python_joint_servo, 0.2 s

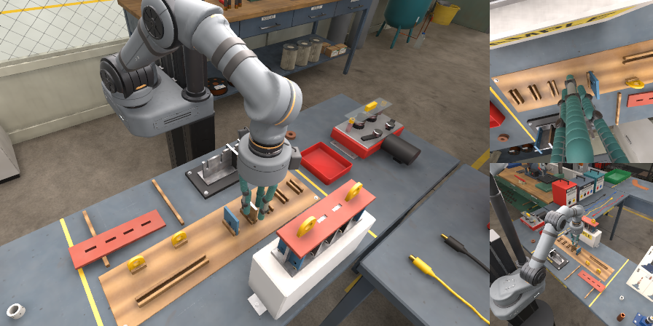R joints -67 -35 42 73 -22 77 -40, 25 577 60, 0 -1 -100, 86 50 0, 26. Torso joints 720. Base. Camera 304 847 595, -46 -53 -71, -79 61 6
arm.servo_j([-1.177, -0.611, 0.734, 1.277, -0.377, 1.344, -0.690])
arm.gripper.move(0.026)
torso.move(0.720)
base.move(0.000, 0.000, 0.000)

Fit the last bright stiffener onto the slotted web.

arm.servo_j([-1.171, -0.618, 0.740, 1.287, -0.368, 1.322, -0.681])
